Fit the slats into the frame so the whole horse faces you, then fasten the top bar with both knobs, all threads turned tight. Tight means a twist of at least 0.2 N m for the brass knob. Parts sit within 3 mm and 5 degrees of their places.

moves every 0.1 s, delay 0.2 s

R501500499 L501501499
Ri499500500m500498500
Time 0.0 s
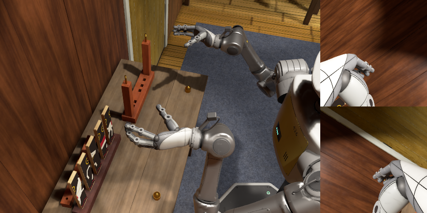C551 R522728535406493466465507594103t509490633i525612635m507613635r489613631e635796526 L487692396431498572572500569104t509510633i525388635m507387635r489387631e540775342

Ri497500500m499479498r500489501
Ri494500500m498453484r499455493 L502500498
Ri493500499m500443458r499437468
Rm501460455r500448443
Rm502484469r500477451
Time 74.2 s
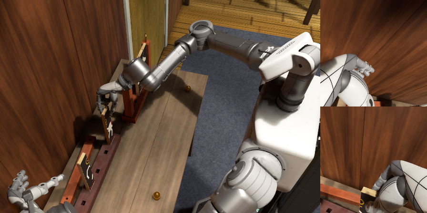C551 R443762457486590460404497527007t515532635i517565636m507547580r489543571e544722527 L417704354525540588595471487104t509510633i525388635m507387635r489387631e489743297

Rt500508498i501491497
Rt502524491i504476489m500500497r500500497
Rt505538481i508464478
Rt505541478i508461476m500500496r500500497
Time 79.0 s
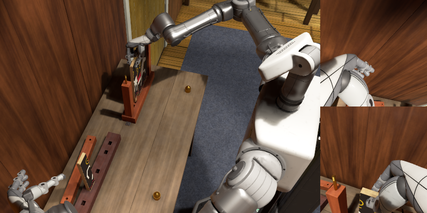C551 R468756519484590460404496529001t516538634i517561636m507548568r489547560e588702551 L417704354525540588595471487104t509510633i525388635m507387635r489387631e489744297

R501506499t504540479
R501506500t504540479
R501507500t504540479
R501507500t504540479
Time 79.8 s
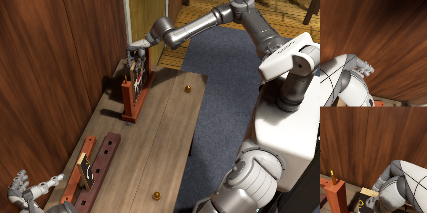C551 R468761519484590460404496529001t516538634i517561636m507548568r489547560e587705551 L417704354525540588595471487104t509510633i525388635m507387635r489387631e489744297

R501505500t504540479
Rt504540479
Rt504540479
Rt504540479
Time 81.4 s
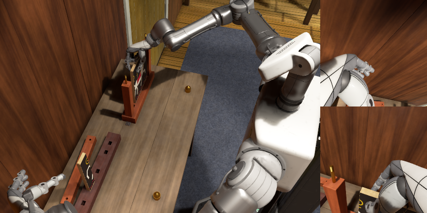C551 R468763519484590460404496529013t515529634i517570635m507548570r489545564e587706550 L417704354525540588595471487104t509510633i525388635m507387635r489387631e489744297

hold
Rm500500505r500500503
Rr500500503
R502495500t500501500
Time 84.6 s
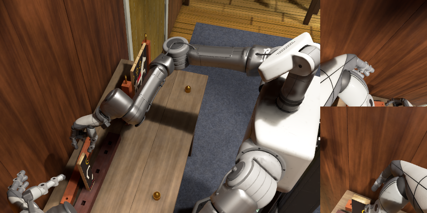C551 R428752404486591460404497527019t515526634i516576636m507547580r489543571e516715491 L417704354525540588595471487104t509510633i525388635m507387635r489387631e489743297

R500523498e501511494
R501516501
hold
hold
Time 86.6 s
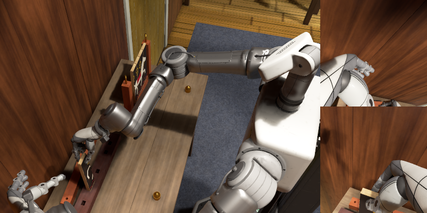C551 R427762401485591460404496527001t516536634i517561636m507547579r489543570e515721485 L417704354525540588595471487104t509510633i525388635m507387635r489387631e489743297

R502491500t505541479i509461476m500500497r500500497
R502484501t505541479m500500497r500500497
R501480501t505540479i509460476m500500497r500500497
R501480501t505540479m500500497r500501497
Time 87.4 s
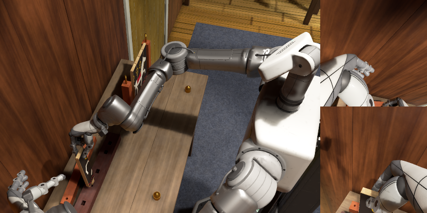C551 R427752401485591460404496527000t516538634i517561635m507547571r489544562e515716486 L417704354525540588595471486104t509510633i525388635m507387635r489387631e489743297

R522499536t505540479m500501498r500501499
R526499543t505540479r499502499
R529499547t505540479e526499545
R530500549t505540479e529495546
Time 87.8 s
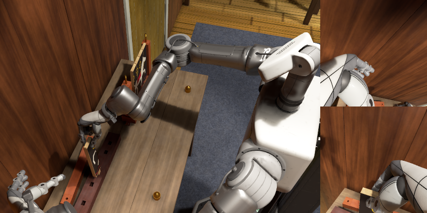C551 R434752413485591460404496527001t516538634i517561635m507548568r489546561e519716497 L417704354525540588595471486104t509510633i525388635m507387635r489387631e489743297

R530500550t505540480e532495544
R530500550t505540480e535496542
R531500550t505540480e538493541
R531500550t505540480e540491539
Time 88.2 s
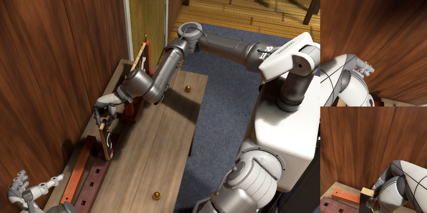C551 R446751434484590460404495527001t516538634i517561635m507548568r488547560e531716516 L417704354525540588595471486104t509510633i525388635m507387635r489387631e489744297

R530499549t505539480e542490536
R530500550t505539480i509459475e544489533
R530500550t504539480e547487531
R530500550t504539480e547485527
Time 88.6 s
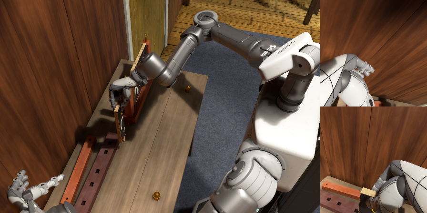C551 R458751454485590460404495527001t516538634i517561635m507548568r488547560e548714533 L417704354525540588595471486104t509510633i525388635m507387635r489387631e489744297

R529500550500500499500t504539480
R527501551t504539480
R523501551t504539480
R518502551t504539480
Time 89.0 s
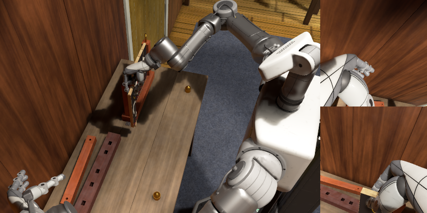C551 R470751476485591460404496527001t516538634i517561635m507548568r488547560e569709545 L417704354525540588595471486104t509510633i525388635m507387635r489387631e489743297

R513503547t504539480e532480508
R504505539500501500500t504539480
R496505530t504539480
R493505519500501500500t504539480
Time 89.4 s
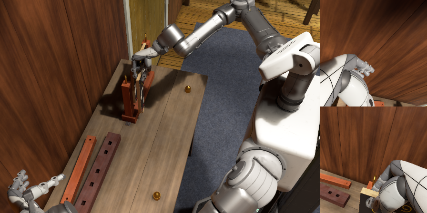C551 R476751496485591460404496527001t516538634i517561635m507548568r488547560e587702550 L417703354525540588595471487104t509510633i525388635m507387635r489387631e489743297

R494503511t504539480
R496502507t504539480
R497502505t504539480
Rt504539480
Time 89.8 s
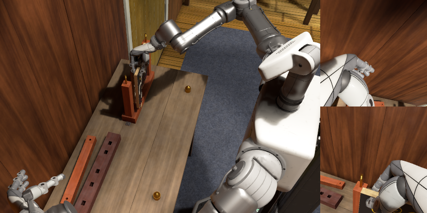C551 R473753504485590460404496528001t516538634i517561635m507548568r488547560e588701551 L417704354525540588595471487104t509510633i525388635m507387635r489387631e489743297

Rt504539480
R501500500t504539480
Rt504539480
R501500500t504539480
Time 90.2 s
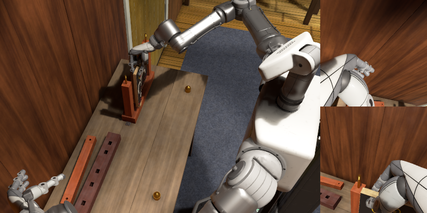C551 R472753505485590460404496528001t516538634i517561635m507548568r488547560e588701551 L417704354525540588595471487104t509510633i525388635m507387635r489387631e489743297

R499501500500501501500t504539480i509459474
R497501500500502501500t504539480
R496501500t504539480
R495501501t504539480
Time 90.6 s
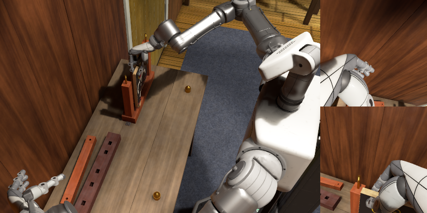C551 R472753505484590460404496529001t516538634i517561635m507548568r488547560e588701551 L417704354525540588595471487104t509510633i525388635m507387635r489387631e489743297

R495501501t504539480
R496501501t504539480
R496501501t504539480
R496501501t504539480
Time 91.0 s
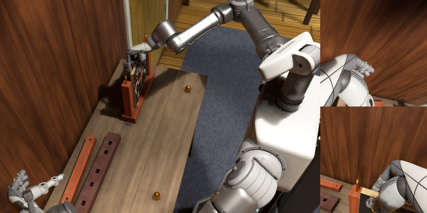C551 R469754505484590460405496530001t516538634i517561635m507548568r488547560e586702550 L417704354525540588595471487104t509510633i525388635m507387635r489387631e489743297

R495501501t504539480
R495501502t504539480
R495501502t504539480
R496502501t504539480
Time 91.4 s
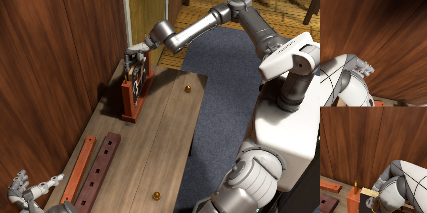C551 R467754506484590460405496530001t516538634i517561635m507548568r488547560e584703550 L417704354525540588595471487104t509510633i525388635m507387635r489387631e489743297

R497504501t504539480
R499505501t504539480
R500506500t504539480
R501506500t504539480
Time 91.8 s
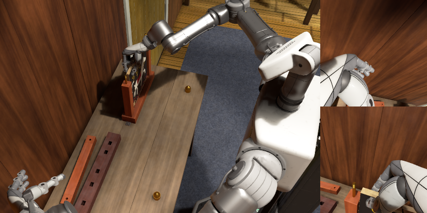C551 R465755507484590460405496530001t516538634i517561635m507548568r488547560e582704549 L417704354525540588595471487104t509510633i525388635m507387635r489387631e489743297

R502506500t504539480
R502506500t504539480
R501507499t504539480
R501507500t503539480
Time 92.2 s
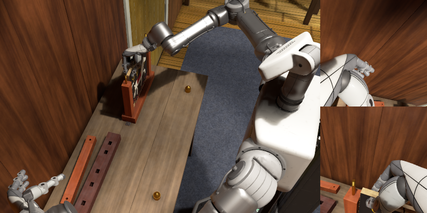C551 R465758507484590461405496530001t516538634i517561635m507548568r488547560e582705549 L417704354525540588595471487104t509510633i525388635m507387635r489387631e489743297

R501506500t503539480
R502506500t503539480
R502506499t503539480
R501506500t503539480
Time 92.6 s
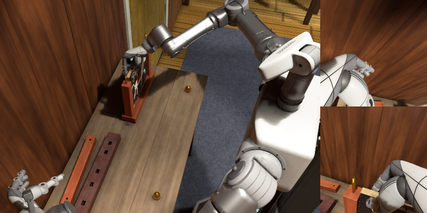C551 R465760507484590461405496530001t516538634i517561635m507548568r488547560e581707549 L417704354525540588595471487104t509510633i525388635m507387635r489387631e489743297

R501506500t503539480
Rt503539480
Rt503539480
Rt503539480
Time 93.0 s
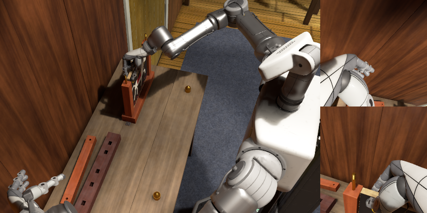C551 R465763507483590461405496530001t516538634i517561635m507548568r488547560e581709549 L417704354525540588595471487104t509510633i525388635m507387635r489387631e489743297

Rt503539480
R501501500t503539480
Rt503539480
R501501499t503539480
R501502499t503539480
Rt503539480
Rt503539480
Rt503539480
Rt503539480
Rt501521492i504477490
Rt500499500i500499500
R501501500i500501500
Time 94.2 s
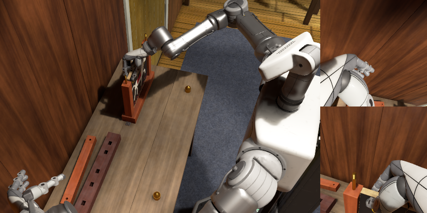C551 R465763506483590461405496530001t516538634i517561635m507548568r488547560e581709549 L417704354525540588595471487104t509510633i525388635m507387635r489387631e489743297

hold
Rt500501500i500500499
Rt500500499i500501500
Rt500496499i499505499m500500501
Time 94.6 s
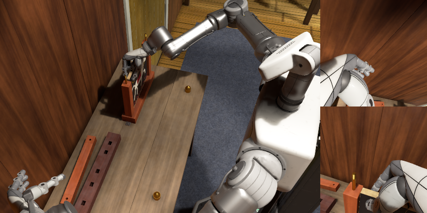C551 R464763507483590461405496530004t516535634i518563636m507548568r488547560e581709549 L417704354525540588595471487104t509510633i525388635m507387635r489387631e489743297

Rt499492500i499510500m500500502r500498505
Rt498490501i498512500m500499508r501497507
Rt498490501i499511500m500499505r501497507
Rt499490500i500509500m500497505r500499506
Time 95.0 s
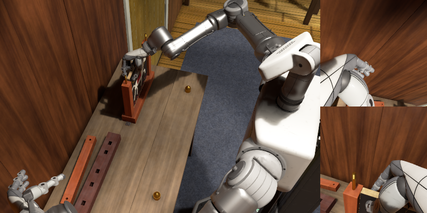C551 R464763506484590461405496530010t516532633i517568635m507548569r488546561e581709549 L417704354525540588595471487104t509510633i525388635m507387635r489387631e489743297

Rt498490500i500510500m499498504r500500505
Rt499492500i500508500m499500505
Rr500500504
Ri500502500m500502502
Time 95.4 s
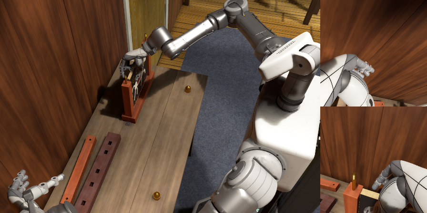C551 R464762506483590461405495530028t513519634i516582635m507545576r489544569e581709549 L417703354525540588595472487104t509510633i525388635m507387635r489387631e489743297

Rm500501501
hold
hold
R502497499
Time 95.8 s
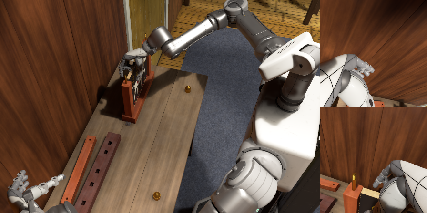C551 R464762506483591461405495530036t513514634i516587635m507547580r489544572e581709549 L417704354525540588595471487104t509510633i525388635m507387635r489387631e489743297

R502488499
R501475500r500500499e498480501
R501464500e498474501
R501457499e499471501
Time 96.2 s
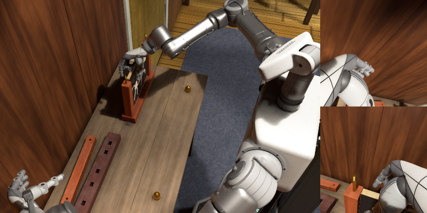C551 R465760506484590461405496530036t513514634i516587635m507547580r489544573e581707549 L417704354525540588595471487104t509510633i525388635m507387635r489387631e489743297

R501455499e499472500
R497463493e493479498
R489476482e482489495
R483497472499499500500
